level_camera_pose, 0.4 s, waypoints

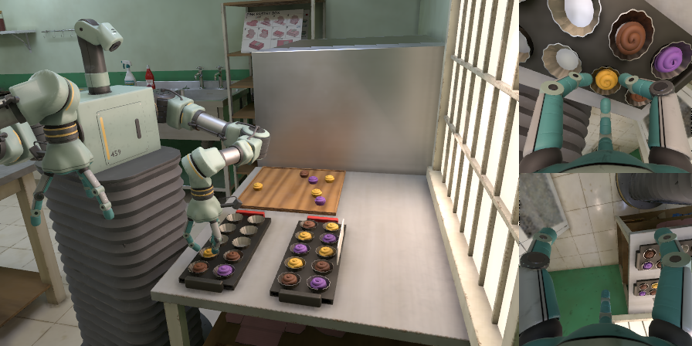R -399 345 756, 0 100 0, 81 0 59, 142, tips 0 -82 147, 71 41 147, -71 41 147. L -172 572 964, 0 100 0, 63 0 -77, 45, tips 0 30 146, 26 -15 146, -26 -15 146. Base. Camera 623, -2 35 94, 100 5 0
R400586439500600500581500559142t500500500i500500500m500500500 L457643491500600500563500423045t500500500i500500500m500500500 B500500500

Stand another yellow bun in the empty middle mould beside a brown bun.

L467634502500600500563500422050t500502500i503499500m498498500
